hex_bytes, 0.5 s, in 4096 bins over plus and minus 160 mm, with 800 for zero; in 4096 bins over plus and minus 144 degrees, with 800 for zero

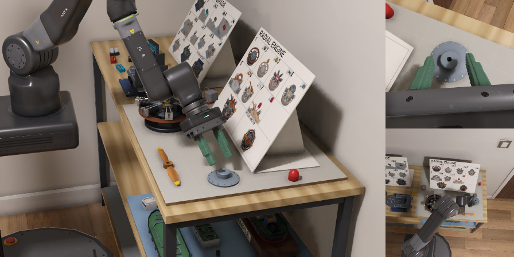R 80 767 1387, 45 77 -46, -72 0 -70, 48. Base. Camera 836, 1 44 90, 100 -1 0

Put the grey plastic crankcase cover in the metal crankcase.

7F57FA869800800800915800800800
